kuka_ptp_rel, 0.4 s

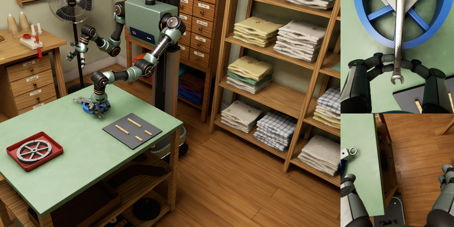R joints 3 17 136 15 -103 110, 480 -272 136, 56 0 -83, -11 -99 -8, 126, tips 0 -95 132, 12 94 133, -12 94 134. L joints 45 -4 57 7 -103 -23, 631 160 32, -2 -17 -99, -89 45 -6, 9, tips 0 14 128, 12 -12 130, -12 -12 130. Torso joints 660. Base. Camera 1544 1473 1087, -63 -54 -56, -67 74 4

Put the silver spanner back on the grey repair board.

R: PTP_REL {A1 0.01, A2 -0.10, A3 0.01, A4 -0.09, A5 -0.04, A6 -0.07}
L: PTP_REL {A1 2.64, A2 0.54, A3 6.28, A4 0.25, A5 -8.35, A6 4.10}
L: GRIP(0.0)
